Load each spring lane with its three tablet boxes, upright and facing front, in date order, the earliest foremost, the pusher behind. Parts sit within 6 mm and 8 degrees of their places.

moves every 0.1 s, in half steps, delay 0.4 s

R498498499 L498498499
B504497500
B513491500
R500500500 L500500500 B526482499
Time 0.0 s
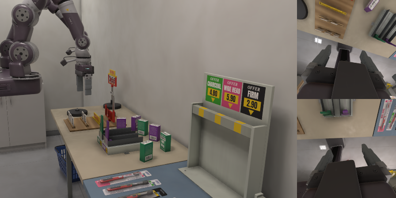C512 R425562567500600500556500417094e390445560 L402556652499600500556500417094e352451642

B537474499
B544468499
B547466499
B547467499
B541471499
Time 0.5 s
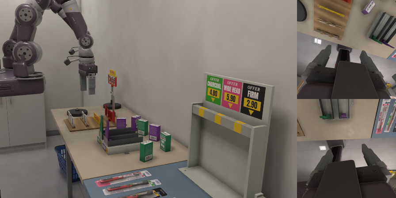C512 R432561566501600500556499417094e396445560 L409555651500600500556500417094e359451642

B530478499
B518487500
hold
hold
hold
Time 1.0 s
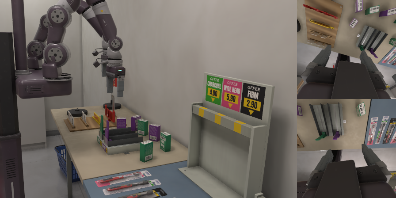C512 R466563565500600500556500417094e428445559 L443556650499600500555501417094e391451641

hold
hold
hold
hold
hold
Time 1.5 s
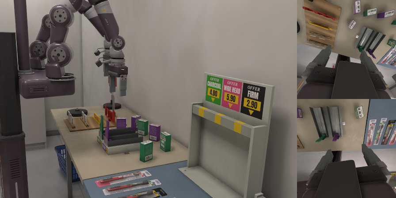C512 R465562565501600500556500417094e430445559 L442555650500600500555500417094e393451641

hold
hold
R512510507500500500497
R531524514
R553540524500500500497
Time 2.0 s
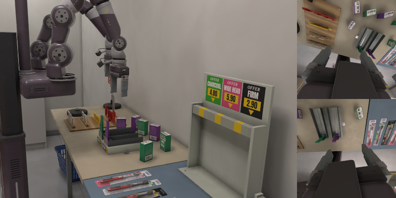C512 R466562565500600500556500417094e431445559 L444556650499600500555500417094e394451641

R567552531500502500500
R573558533500504500497
R577560535501506498500
R577560535501506498497
R577560535501506498500
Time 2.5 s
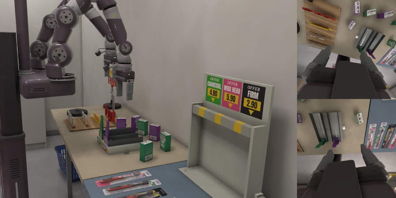C512 R475569569500600500556500417088e439449561 L444556650499600500555500417094e394451641

R577560535501506498497
R577560535501506498500
R577560535501506498500
R577560535501506496500
R575562534501506496500
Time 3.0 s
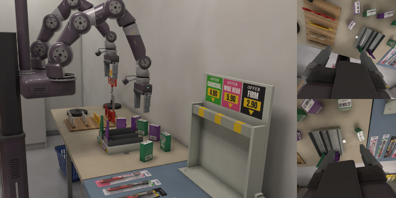C512 R498587579499600500551500414079e463470570 L444556650499600500555500417094e394451641

R570564530501506498500
R555564524
R538560518
R519548511
R509532505
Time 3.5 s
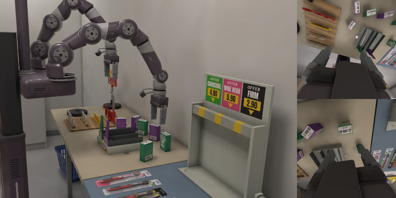C512 R516602586499600500547501412079e473488574 L444556650499600500555500417094e394451641

R501514503
hold
hold
hold
hold
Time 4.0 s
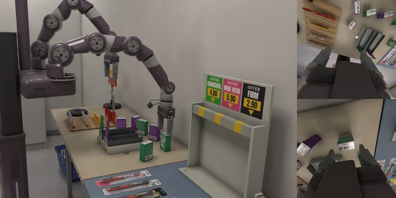C512 R524615590499600500546501411079e478507576 L444556650499600500555500417094e393451641

hold
R496496500
R496494500
hold
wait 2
R506512502499500497497
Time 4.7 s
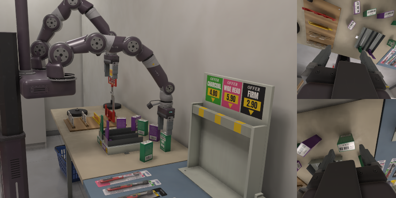C512 R523615590500600500546500411079e478506576 L444556650499600500555500417094e394451641

R511530504
R507544505501500498497
R501550503
R498542499500500500497
R498530499
R498514499501500498497
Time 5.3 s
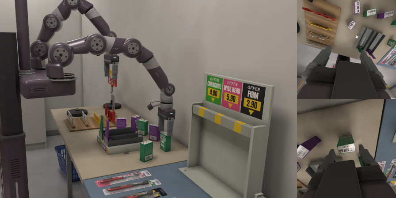C512 R525619590500600500546500411073e479513577 L444556650499600500555500417094e394451641

hold
hold
hold
R497496501500500500497
hold
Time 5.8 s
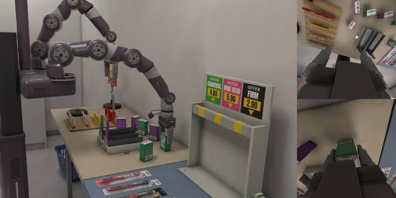C512 R525628590500600500546500411067e479520577 L444556650499600500555500417094e393451641

R497498501500500500497
hold
R498498499500500500497
hold
R497494501500500500497
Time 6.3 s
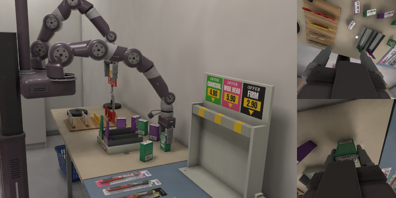C512 R525628590500600500546500411064e479520577 L444556650499600500555500417094e394451641

R496476500
R496454500
R497424501498490499500
R494402504498480499500
R484392509500466500500
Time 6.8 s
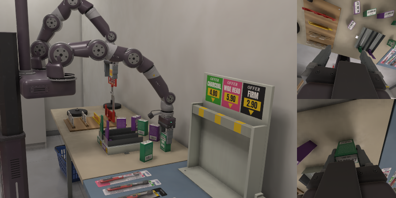C512 R525628590500600500546500411059e479520577 L444556650499600500555500417094e393451641

R473394516499456502500
R462398522499456502500
R454406528499460502500
R451422529499476502500
R453438530499490502500
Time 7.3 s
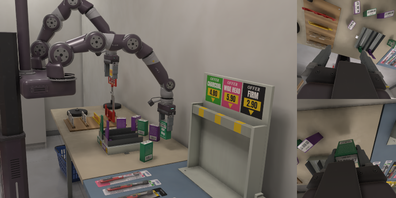C512 R523606592501600500561499421059e475496577 L444556650499600500555500417094e394451641

R462456522
R473472516
R485484507
hold
hold
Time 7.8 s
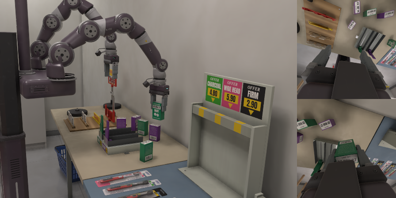C512 R512585599501600500578499437059e466478580 L444556650499600500555500417094e394451641

hold
B500500496
B499501485
B497503470
B495505455
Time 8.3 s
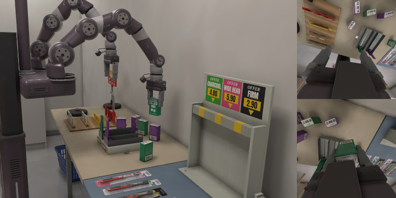C512 R510583600500600499578500437059e465477581 L444556650499600500555500417094e394451641

B494506443
B493507433
B493507429
B493507428
B493507432
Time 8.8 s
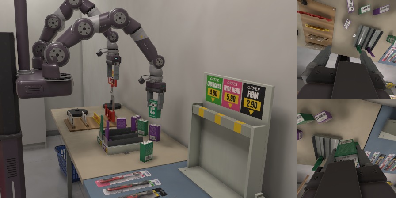C512 R508583582500600499569500428059e461476569 L449556640499600500544500410094e398451638

B493506439
B495505450
B496503464
B498502480
hold
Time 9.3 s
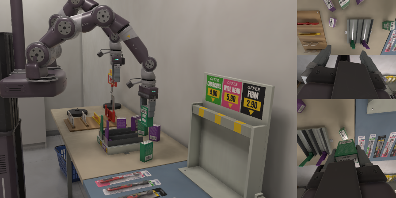C512 R499583550500600500551500414059e451477550 L455556621499600500523500403094e404451631

hold
hold
hold
hold
R482496515 L497514514501500498497
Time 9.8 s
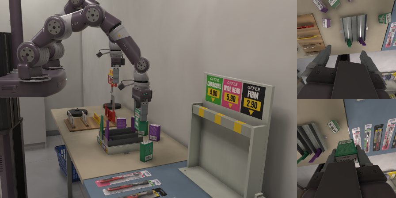C512 R494583539500600500543500410059e444477541 L456556613499600500514500401094e407451626

R465496532 L500534530501502498500
R443496550 L503558550498518499497
R428496563 L504572563498536499500
R419496570 L502580569501560498497
R416496572 L502580569501580498500
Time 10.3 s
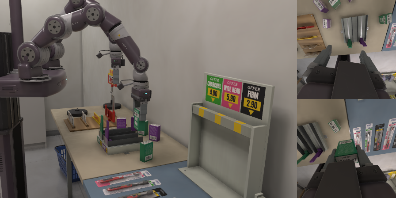C512 R491583542500600500543500410059e443475543 L456559615500600501513501401091e408452627

R415494569 L501580566501590498497
R417494570 L503580567503590499500
R416496572 L503582567503590499497
R416498572 L503582567501592498500
R417496570 L504582565501590498500
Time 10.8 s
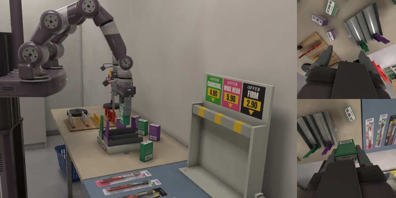C512 R473582558500600499543499410059e436467551 L457578631499600499465499406082e418461633

R417496570 L501584560503582499500
R414496571 L502580548503562497500
R417498570502498501500 L501570532501538496500
R419506568 L500552517501518498500
R423518564 L499534508
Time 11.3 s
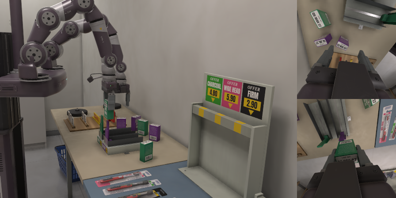C512 R451582576500600499543499410059e425462563 L459600648499600499408499461079e430477644

R440538548 L499518502
R463556531
R486566516 L501498498
R503562510
R516542508
